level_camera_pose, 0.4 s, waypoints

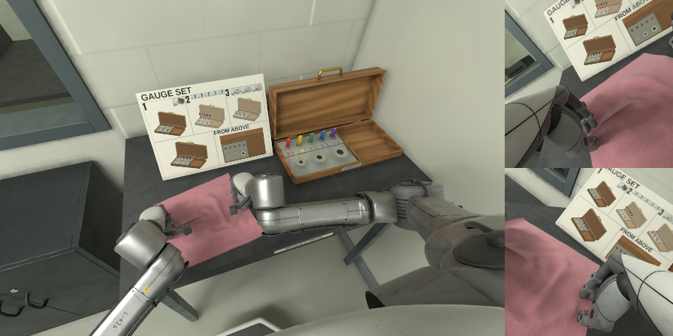R -44 652 408, -9 100 2, -44 -6 90, 20, tips 14 21 134, 25 54 135, 6 60 135, -11 60 131. L -249 653 305, 4 100 8, 44 5 -90, 13, tips 15 -30 134, 25 -60 136, 6 -59 135, -11 -56 132. Base. Head -18 50. Camera 670, 0 77 64, 100 0 0
R489663352491600502456494590020t500500500i500500500m500500500r500500500 L438663326504600508544505410013t500500500i500500500m500500500r500500500 B500500500 E500500

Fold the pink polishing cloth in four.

R489665352491600503456493590014t500501500i500498500m500492500r500491500 L437664327504599509544507410000t501492500i500509499m500508500r500505499
